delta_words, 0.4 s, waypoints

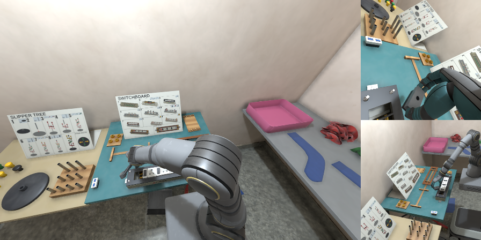R -236 587 294, 0 100 -1, -69 1 72, 42, tips 13 13 105, 18 67 105, 3 67 105. Base. Head -10 44. Camera 695, 0 69 72, 100 0 0

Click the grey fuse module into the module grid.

R right 2 down 4 near 37 tipaway 1 cw 29 close 14t501518497i500487498m500493499 B500500500
